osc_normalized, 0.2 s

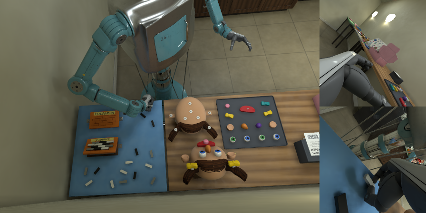R 217 -240 0, 29 23 -93, -63 78 0, 1, tips 18 34 105, 19 58 107, 6 43 70. L 302 410 79, 77 -63 0, -63 -77 2, 96, tips 15 12 123, 21 -106 124, 4 -106 125. Base. Camera 648 -445 1114, -33 20 -92, 63 77 -6

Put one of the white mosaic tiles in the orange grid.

[0.014, -0.035, 0.022, -0.040, -0.020, -0.111, 1.00, 0.000, -0.020, 0.007, -0.006, 0.016, 0.008, 0.000, 0.000, -0.011, 0.000, 0.000, 0.000, 0.000, 0.000, 0.000, -1.00, 0.000, 0.000, 0.000, 0.000, 0.000, 0.000, 0.000, 0.000, 0.000, 0.000, 0.000, 0.000]
